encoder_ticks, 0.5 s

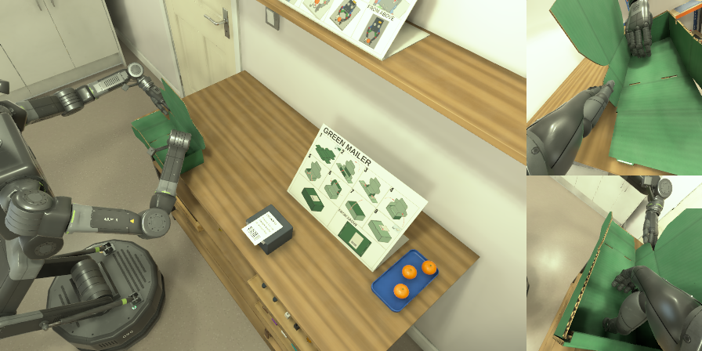R joints 56 20 -47 84 70 -77 -34, 519 -24 837, 2 1 -100, 21 98 1, 61, tips 10 8 123, 21 85 125, 4 84 125, -12 87 122, -27 88 109. L joints 59 33 -34 53 90 -79 -58, 598 250 827, -6 -21 -97, -48 87 -16, 28, tips 55 -104 75, 26 -141 101, 4 -153 102, -18 -144 97, -40 -123 85. Torso joints 251. Base. Camera 204 -1021 1932, 38 51 -78, 80 -60 0
2690,2274,1511,3005,2843,1176,1662,61,10,8,123,21,85,125,4,84,125,-12,87,122,-27,88,109,2721,2422,1657,2656,3072,1155,1393,28,55,-104,75,26,-141,101,4,-153,102,-18,-144,97,-40,-123,85,251,0,0,2048

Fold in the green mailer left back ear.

2667,2279,1513,2999,2848,1195,1645,59,15,10,124,21,84,125,4,85,125,-12,86,122,-27,88,109,2706,2443,1666,2685,3079,1151,1401,30,55,-104,75,27,-144,96,4,-153,102,-18,-144,97,-40,-123,85,250,0,0,2048
